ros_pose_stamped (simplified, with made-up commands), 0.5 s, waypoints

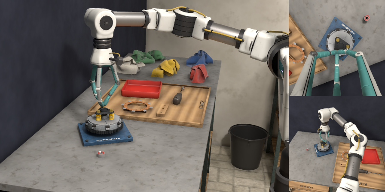R 675 -17 108, 0 0 -100, 85 52 0, 0, tips 0 -5 198, 5 4 198, -6 3 198. Base. Camera 274 1241 609, 18 -92 -34, -98 -20 2
pose: {position: {x: 0.6748, y: -0.0170, z: 0.1081}, orientation: {x: -0.488, y: -0.873, z: -0.001, w: 0.000}}
gripper: {position: 0.0000}
thumb: {thumb_x: 0.0000, thumb_y: -0.0046, thumb_z: 0.1979}
index: {index_x: 0.0047, index_y: 0.0040, index_z: 0.1981}
middle: {middle_x: -0.0060, middle_y: 0.0032, middle_z: 0.1980}
base: {forward: 0.0000, left: 0.0000, turn_left: 0.000}

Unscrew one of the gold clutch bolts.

pose: {position: {x: 0.6749, y: -0.0160, z: 0.1122}, orientation: {x: -0.769, y: -0.639, z: 0.000, w: 0.002}}
gripper: {position: 0.0154}
thumb: {thumb_x: 0.0000, thumb_y: -0.0139, thumb_z: 0.1990}
index: {index_x: 0.0122, index_y: 0.0071, index_z: 0.1995}
middle: {middle_x: -0.0119, middle_y: 0.0071, middle_z: 0.1990}
base: {forward: 0.0000, left: 0.0009, turn_left: 0.000}
